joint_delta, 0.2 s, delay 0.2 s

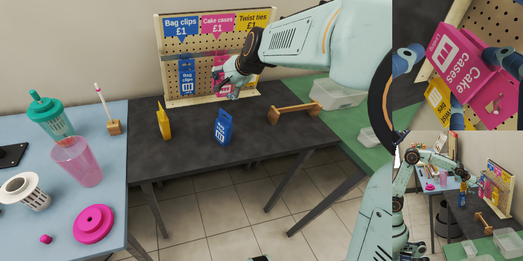R joints 7 5 97 15 23 -18, 624 -52 162, 68 0 -73, 73 0 68, 69, tips 0 -49 147, 34 19 147, -34 19 147. Torso joints 72. Base. Camera 85 191 517, 67 -16 -72, -24 -97 0

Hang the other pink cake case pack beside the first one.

R499525474498499502485t500500500i488498498m512498498 B500500500
